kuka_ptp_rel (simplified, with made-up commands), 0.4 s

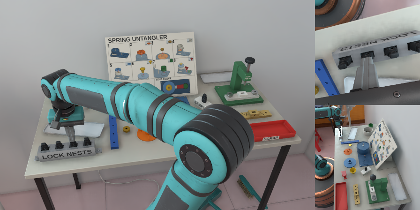R joints -27 -22 127 0 74 39, 386 165 84, 1 0 -100, 22 98 0, 0. Base. Camera -397 156 771, 74 -31 -60, -38 -93 0

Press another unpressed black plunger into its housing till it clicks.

PTP_REL {A1 0.02, A2 -0.44, A3 -1.67, A4 0.00, A5 2.10, A6 -0.02}
